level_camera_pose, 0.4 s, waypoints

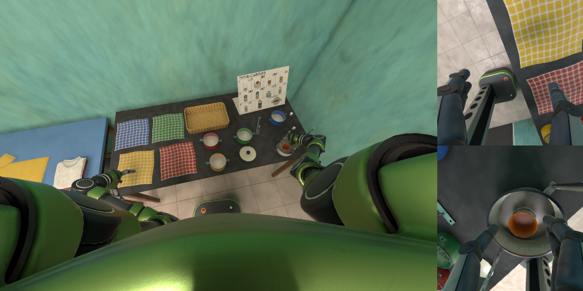R 471 934 455, -17 97 17, 72 24 -66, 77, tips 0 -28 153, 12 62 148, -12 69 149. L -497 797 152, 0 100 0, 24 0 97, 126, tips 0 75 145, 12 -74 147, -12 -74 147. Base. Camera 1002, 0 90 43, 100 0 0
R618733364483597517572524434077t500500500i500500500m500500500 L376699288500600500524500597126t500500500i500500500m500500500 B500500500

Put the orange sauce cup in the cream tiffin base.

R618735364483597518571524434126t500426475i500539481m500539473 L375699288500600500524500597126
